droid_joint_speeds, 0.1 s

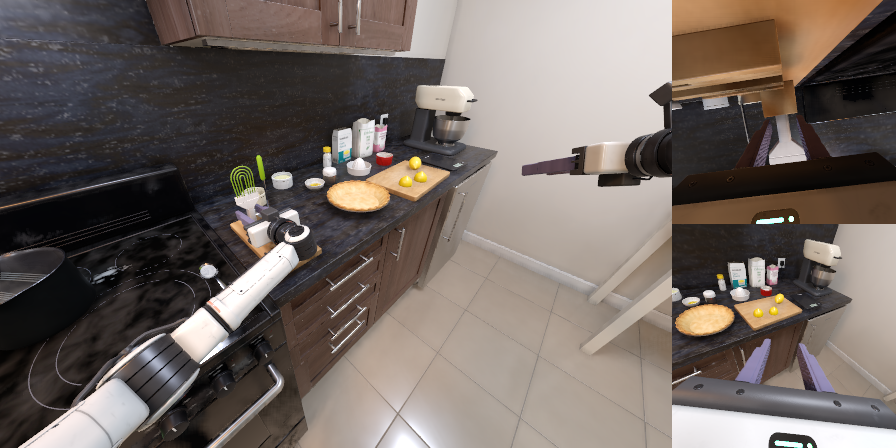R joints 110 87 -95 96 77 -45 17, 601 -528 239, 88 -4 -47, -4 -100 0, 50. L joints 54 -1 -50 57 137 81 81, 740 188 84, 78 62 -14, -62 78 0, 46. Torso joints 361. Base. Head -6 35. Camera 158 -9 432, 82 -8 -57, -10 -99 0

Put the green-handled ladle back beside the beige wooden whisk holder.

[0.00, 0.00, 0.00, 0.00, 0.00, 0.00, 0.00, 0.61, 0.00, 0.00, 0.00, 0.00, 0.00, 0.00, 0.00, 0.58, 0.000, 0.000, 0.000, 0.00, 0.00, 0.00]
